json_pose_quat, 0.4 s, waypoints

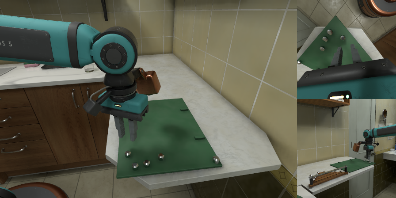R 541 -262 976, 1 1 -100, -59 81 0, 26. Camera 424 -580 1270, 44 75 -49, 85 -52 -3
{"arm": {"position": [0.541, -0.262, 0.976], "rotation": [0.004, -0.312, 0.950, 0.004], "gripper": 0.026}}

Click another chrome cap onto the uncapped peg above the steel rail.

{"arm": {"position": [0.528, -0.281, 0.970], "rotation": [0.000, -0.312, 0.950, 0.000]}}
